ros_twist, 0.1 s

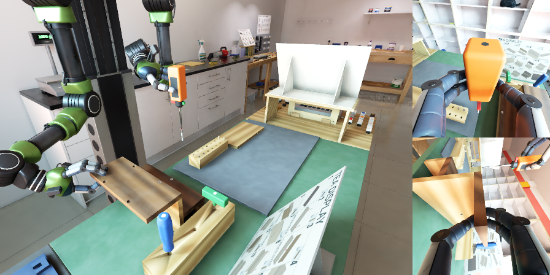R 368 -320 142, 60 80 1, 0 -1 100, 8, tips 0 -12 144, 12 13 146, -12 13 145. L 429 -47 357, 90 19 -40, 19 -98 -4, 35, tips 0 26 144, 12 -26 146, -12 -26 146. Base. Camera 932 -538 534, -55 70 -46, 79 61 -1

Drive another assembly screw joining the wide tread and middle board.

right_twist: {linear: {x: 0.000, y: 0.000, z: 0.000}, angular: {x: 0.00, y: 0.00, z: 0.00}}
right_gripper: {position: 0.000}
right_thumb: {thumb_x: 0.000, thumb_y: 0.000, thumb_z: 0.000}
right_index: {index_x: 0.000, index_y: 0.000, index_z: 0.000}
right_middle: {middle_x: 0.000, middle_y: 0.000, middle_z: 0.000}
left_twist: {linear: {x: -0.022, y: -0.236, z: 0.038}, angular: {x: 0.01, y: 0.00, z: -0.34}}
left_gripper: {position: 0.020}
left_thumb: {thumb_x: 0.000, thumb_y: 0.000, thumb_z: 0.000}
left_index: {index_x: 0.000, index_y: 0.000, index_z: 0.000}
left_middle: {middle_x: 0.000, middle_y: 0.000, middle_z: 0.000}
cmd_vel: {linear: {x: 0.000, y: 0.000}, angular: {z: 0.00}}
